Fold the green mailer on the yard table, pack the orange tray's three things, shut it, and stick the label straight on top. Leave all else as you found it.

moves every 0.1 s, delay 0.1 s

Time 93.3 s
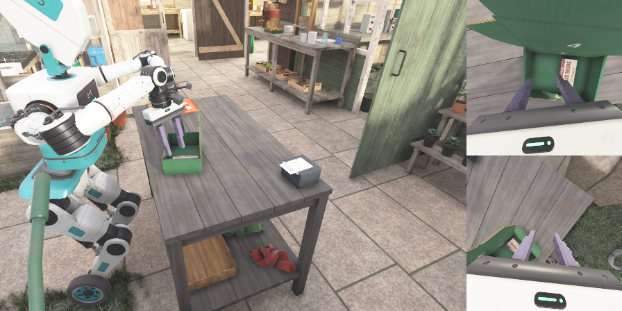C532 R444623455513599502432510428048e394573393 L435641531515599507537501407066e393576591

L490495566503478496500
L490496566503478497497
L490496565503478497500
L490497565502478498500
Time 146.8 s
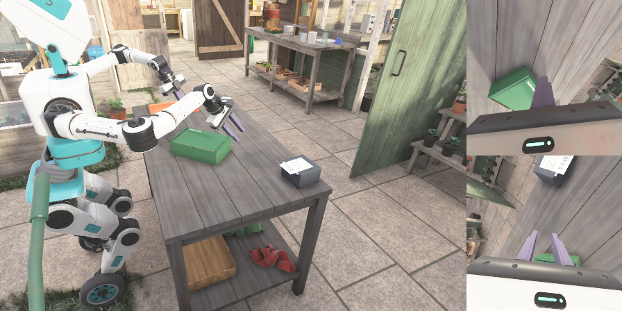C532 R506634501554579528448558437038e427590423 L440635569545589496559474576000e350575618

R544498455509513491500 L510501477496492503500
R544497455509513491492 L510501477496492502500
R544497454509513491500e493504487 L510501478495493502500
R543499455509513491500 L509501479496493502500
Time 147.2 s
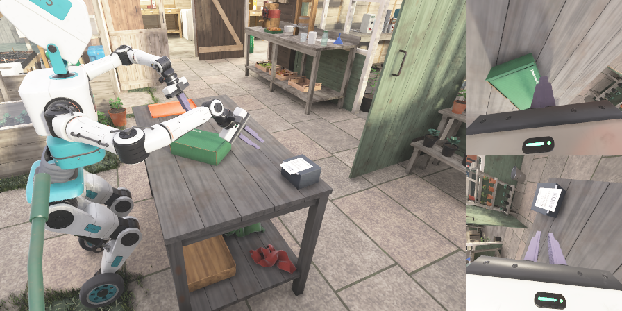C532 R528633478571565526447574459020e422594413 L445635557541591495549483585000e360574609

R541508460509512492500 L508501482497494502500
R537519468507510493500 L507500485497495502500
R526530484504506495500 L506500487497496501500
R514535498 L504500489498497501500
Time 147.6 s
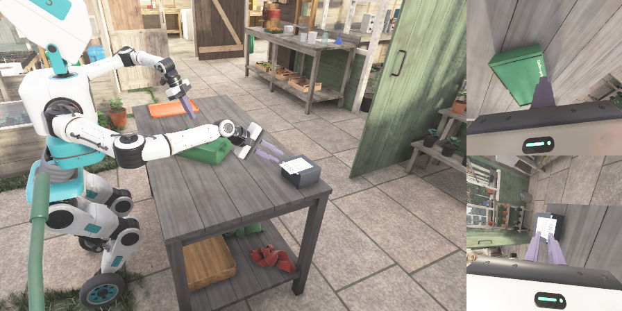C532 R543640464581555521450583475020e423599414 L448635550538592494542489590000e364575602

R505524503 L502500494
hold
R499500501
hold
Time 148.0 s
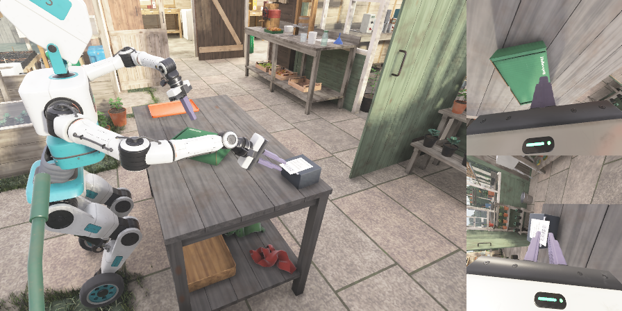C532 R544646465581555521450583475020e424602416 L449635548538592494541489590000e365575601

hold
hold
R500500500
R500500499
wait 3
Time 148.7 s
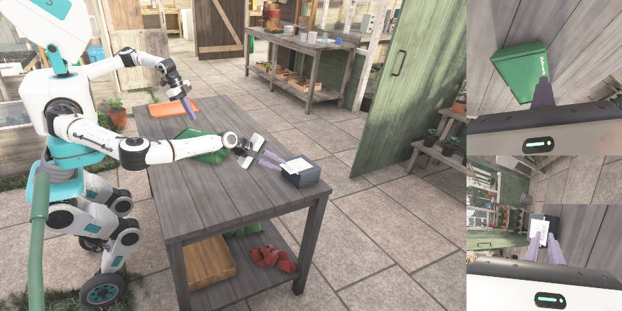C532 R544647465581555521450583475020e424602416 L449635548538592494541489590000e365575601

R504509501
R508516502
R511512505
R511502506
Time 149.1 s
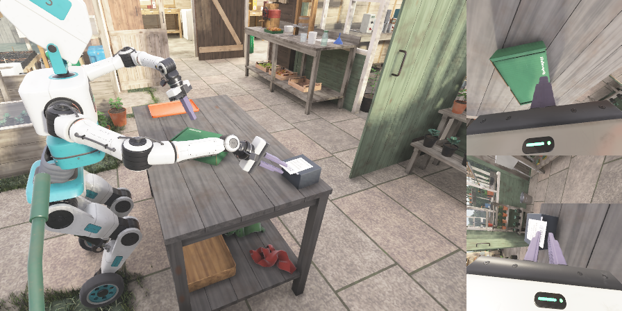C532 R547651465581555521450583475020e425603418 L449635548538592494541489590000e365575601

R509493505
R506490503
R503493502
hold
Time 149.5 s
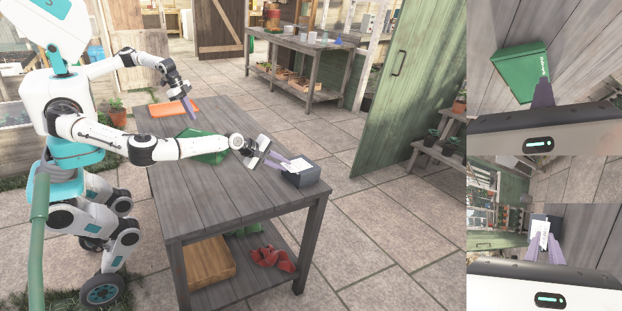C532 R550648467581555521450583475020e427603423 L449635548538592494541489590000e365575601

R500499500
R500499500500500500495
hold
R500500500500500500495
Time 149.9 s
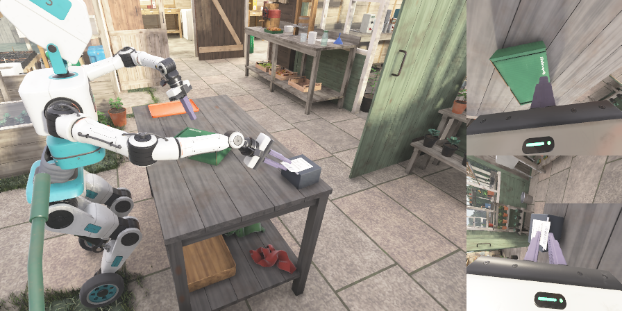C532 R550648467581555521450583475020e427603424 L449635548538592494541489590000e365575601

R500501500500500500495
R500501500500500500495
R500500500500500500496
hold
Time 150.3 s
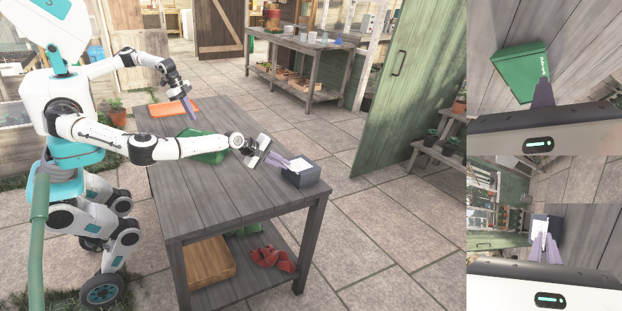C532 R550648467581555521450583475006e427603424 L449635548538592494541489590000e365575601

R500500500500500500497
hold
hold
hold
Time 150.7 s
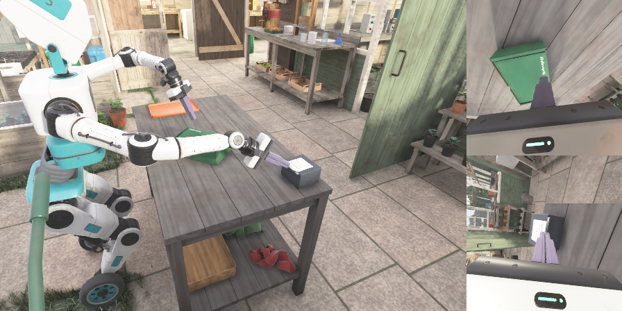C532 R550648468581555521450583475000e427603424 L449635548538592494541489590000e365575601

hold
R497496498
R496491497
R496485498
R499482500
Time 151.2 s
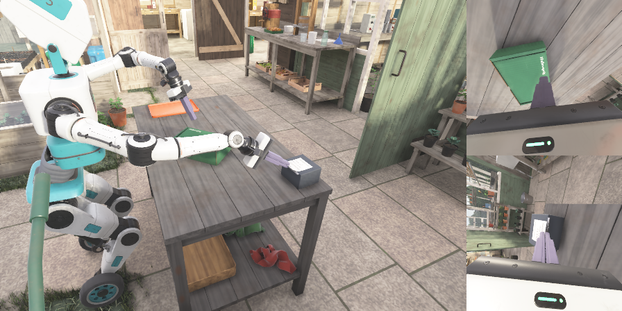C532 R549646467581555521450583475000e426602422 L449635548538592494541489590000e365575601

R499473503
R495464507500498501500
R477470518499494501500
R458482529499491502500
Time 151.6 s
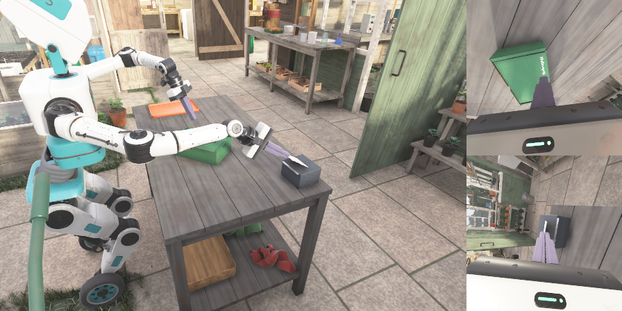C532 R547632469580555523450583474000e425597418 L449635548538592494541489590000e365575601

R448492535499489502500e488492475
R446496536499488502500
R445498536499488502500
R445498536498488502500
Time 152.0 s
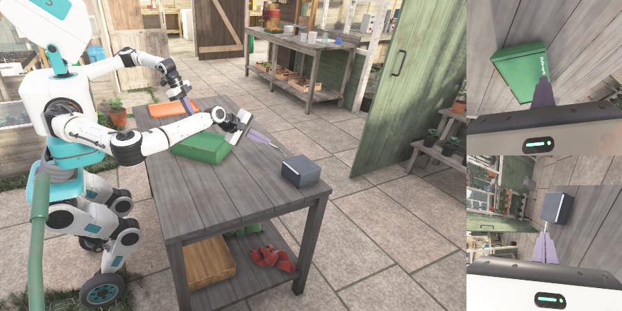C532 R528629482575558533453581465000e421594411 L449635548538592493541489590000e365575601

R444499536498488502500
R443499535499488503500
R443500534499488503500
R443500534498488502500
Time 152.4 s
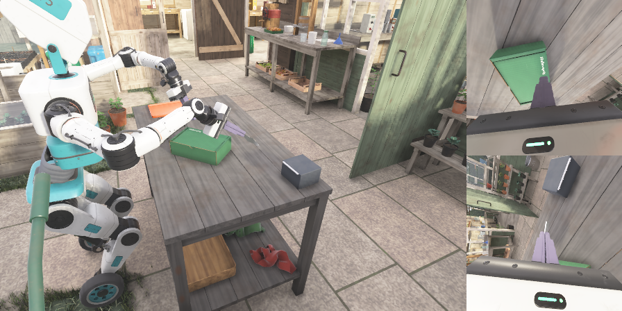C532 R500628500565561545458579454000e417594405 L449635548538592493541489590000e365575601

R443501534498488502500e502496501
R443501534498488502500e503495504
R443501533498488502500e505497507
R444502532498488502500e507498510
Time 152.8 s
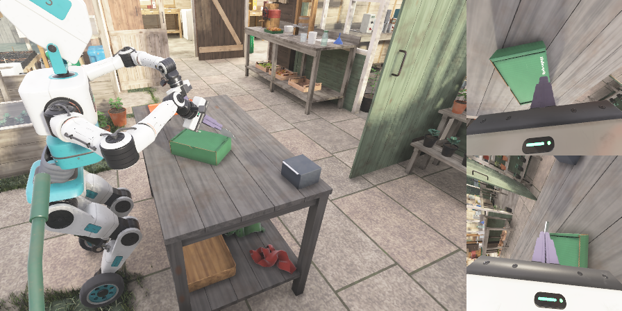C532 R479628513557563553465577446000e418593406 L449635548538592494541489590000e365575601

R451501527499490502500
R461501522499492502500
R478501513499495501500
R493500504
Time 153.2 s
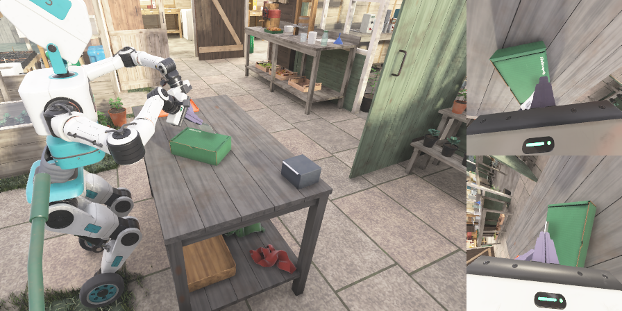C532 R457628525547566559472575440000e421592411 L449635548538592494541489590000e365575601

R499500500
hold
R500502500
R500509499
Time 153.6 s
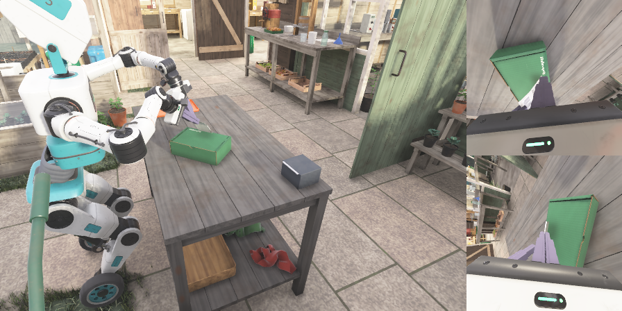C532 R456628526546566559472574439000e422592412 L449635548538592494541489590000e365575601

R499518497
R498521494
R497520491
R496519491
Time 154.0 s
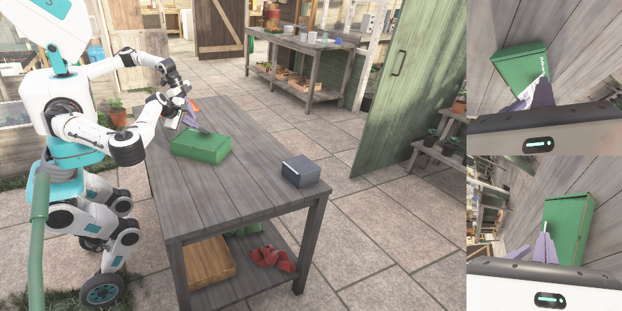C532 R455635525546566559472574439000e421595410 L449635548538592494541489590000e365575601

R496520493
R498522494
R498520496
R499512498
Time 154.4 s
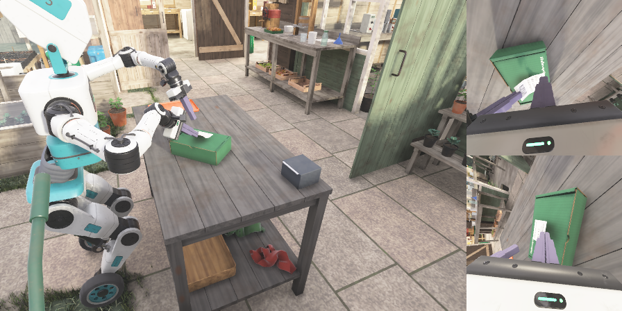C532 R454644522546566559472574439000e418598407 L449635548538592494541489590000e365575601

hold
hold
hold
L511507493
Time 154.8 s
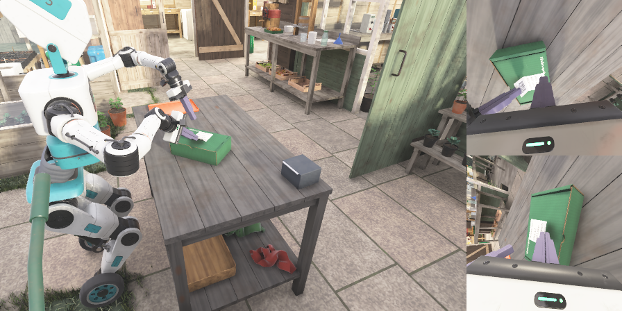C532 R453647521546566559473574439000e418599406 L449635548538592494541489590000e365575601

L523516485
L530522480
L531523480
L522523486
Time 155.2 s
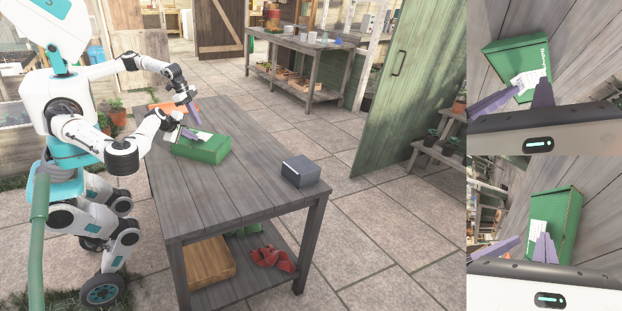C532 R453647521546566559472574439000e418599406 L457641543538592493541490590000e371579592

L511520493
L504516498
R500500500500500500512 L501513499
R500498500 L500507500
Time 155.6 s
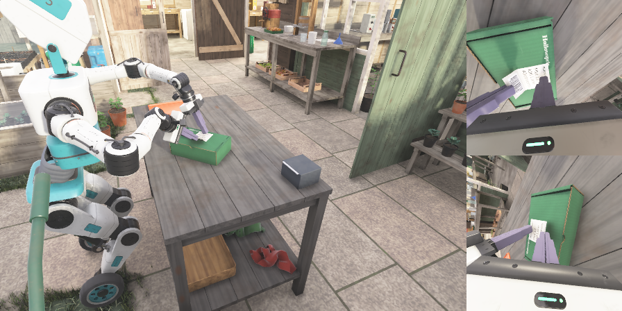C532 R453647521546566559472574439000e418599406 L463650539538592494541489590000e375584585

R499494499500500500519
R497488492
R496483484500499500510
R505484484498498501500
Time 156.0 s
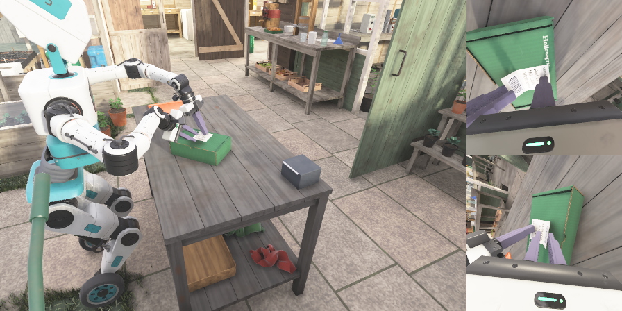C532 R453644520546566559472574439019e417598405 L463650539538592493541489590000e375585585

R517486485495497503512
R532486485492496504500
R544484483490494505511e507486509 Le500503500
R551482482489492507500
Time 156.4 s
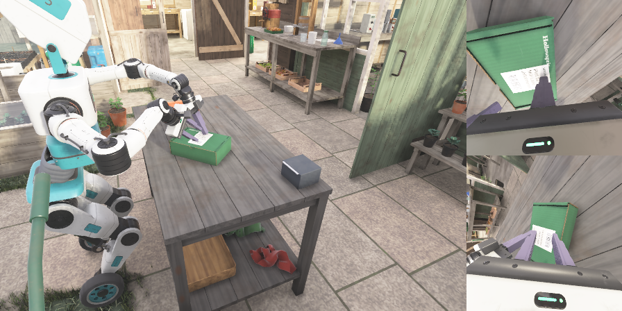C532 R462636511540573555473567431050e415592403 L463650539539592493541489590000e375585585

R554481481488492507508
R552482481488492506500
R550483482488493506500
R545485483489494505500
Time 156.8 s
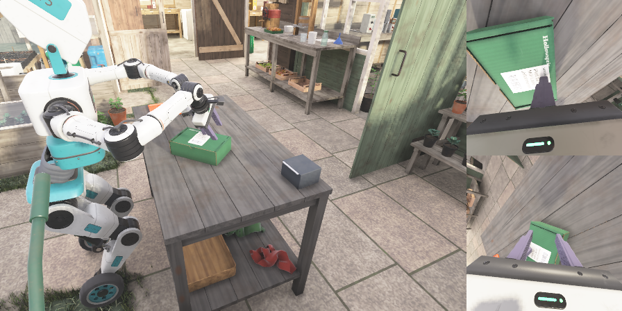C532 R482629504527584547475553419060e422588412 L463650539538592493541489590000e375585585

R540487486491495504500
R527492490494497502500
hold
R503501498498500499500
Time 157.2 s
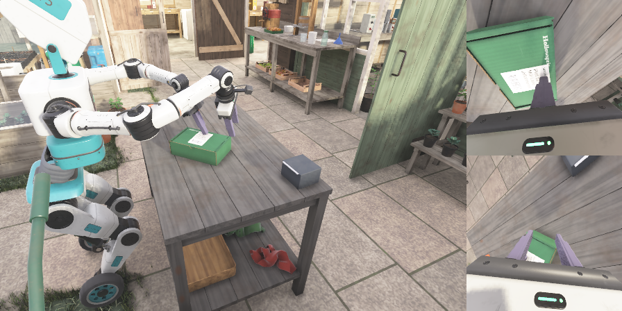C532 R498622498516591539479541411060e429583429 L463650539538592493541489590000e375585585

hold
hold
hold
hold
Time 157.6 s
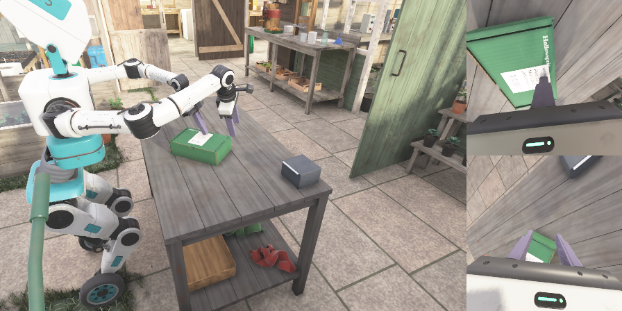C532 R498622497517591537479540411060e429582429 L463650539538592493541489590000e375585585

R502502500
R502503500
hold
hold
L500499501
